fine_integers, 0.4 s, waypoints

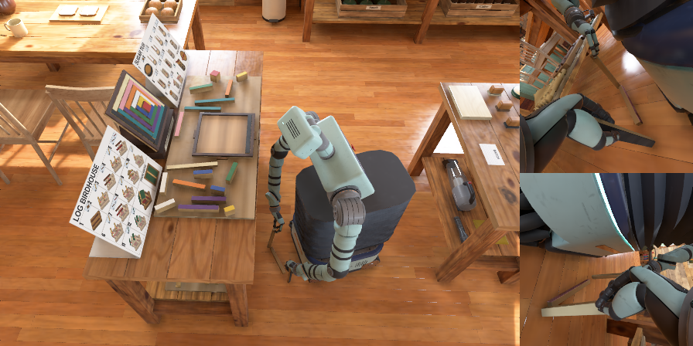R 330 -111 187, 41 24 -88, -46 89 3, 0, tips 8 35 103, 17 32 100, 0 53 106. L 316 142 164, 6 4 -100, -43 90 1, 9, tips 13 -28 104, 18 -50 105, 3 -49 106. Base. Camera 654 821 2048, -15 -58 -80, -97 25 -1
32986,-11055,18687,-6207,25867,1994,0,831,3490,10296,1687,3197,9972,13,5256,10593,31561,14187,16354,-6711,30034,409,920,1327,-2767,10425,1758,-5042,10519,343,-4851,10557,0,0,0

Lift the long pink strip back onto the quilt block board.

32980,-11057,18697,-6208,25863,1993,0,1041,5189,9505,1600,3086,9840,403,3523,9664,31490,14213,16126,-6710,30035,415,0,1340,-3394,10278,1747,-4707,10417,341,-4601,10471,-13,-3,-1
